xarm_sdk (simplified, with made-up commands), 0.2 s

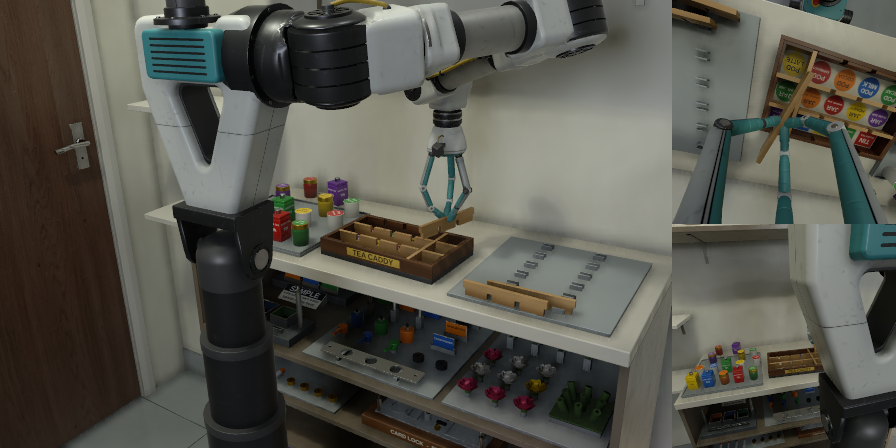R 552 -129 102, 0 0 -100, 32 95 0, 1, tips 0 -11 198, 4 3 197, -4 3 197. Base. Camera -679 -682 604, 77 53 -36, 55 -83 -4
arm.set_servo_cartesian([551.5, -128.7, 101.6, -179.9, 0.1, 161.3])
arm.set_gripper_position(6)
arm.move_thumb(0.0, -11.2, 197.7)
arm.move_index(3.7, 3.1, 196.9)
arm.move_middle(-3.9, 3.3, 196.6)
base.move(0.0, 0.0, 0.0)

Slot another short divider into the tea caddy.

arm.set_servo_cartesian([536.9, -89.4, 102.4, -180.0, 0.0, 171.3])
arm.set_gripper_position(241)
arm.move_thumb(0.0, 25.8, 179.3)
arm.move_index(-24.8, -27.4, 174.9)
arm.move_middle(22.6, -23.2, 177.6)
